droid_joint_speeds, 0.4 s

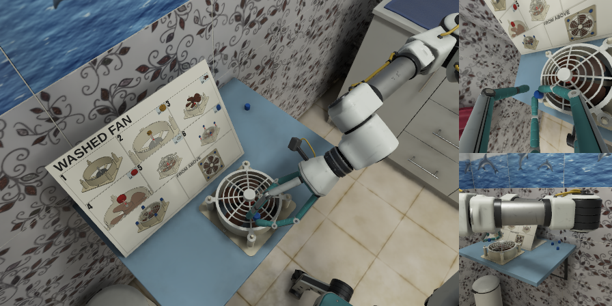R joints 88 61 -87 137 -116 45 31, 436 6 114, 43 63 -65, -38 -52 -76, 21, tips 0 -22 200, 14 6 201, -12 5 200. Torso joints 312. Base. Camera 347 270 829, 28 -44 -85, -83 -56 2

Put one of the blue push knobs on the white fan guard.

[-0.08, -0.03, -0.14, -0.08, -0.07, -0.27, -0.21, 0.97, 0.000, 0.000, 0.000, 0.000, 0.000, 0.000, 0.000, 0.000, 0.000, 0.001, 0.000, 0.000, 0.000]
